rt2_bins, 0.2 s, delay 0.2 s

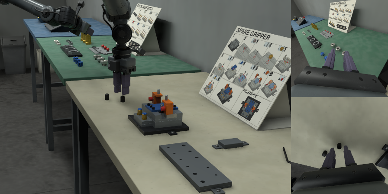R 504 -68 46, 0 0 -100, 50 -86 0, 29. L 496 476 190, 57 72 -38, 66 -69 -32, 29. Base. Camera 91 -1489 455, 32 90 -28, 94 -33 2

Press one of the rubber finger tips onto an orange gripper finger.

0 128 128 120 128 128 128 177 128 128 128 128 128 128 177 128 128 128
